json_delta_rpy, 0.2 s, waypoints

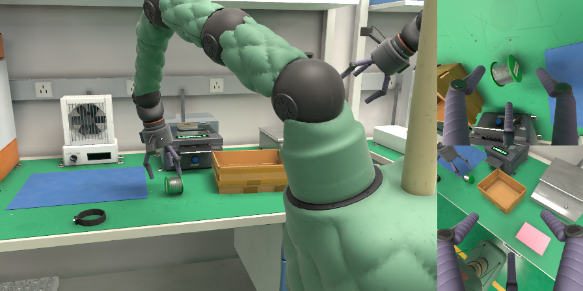R 413 -135 348, 61 44 -66, 78 -48 40, 102. L 586 367 77, 4 -22 -97, -17 96 -22, 88. Camera -550 461 463, 94 -21 -26, -22 -98 0

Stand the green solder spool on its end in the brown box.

{"right": {"position": {"x": 0.1, "y": -0.8, "z": -0.3}, "rotation": {"roll": 0.1, "pitch": -0.1, "yaw": -0.1}}, "left": {"position": {"x": -0.1, "y": 0.1, "z": -20.0}, "rotation": {"roll": 0.2, "pitch": 0.2, "yaw": 0.4}}}
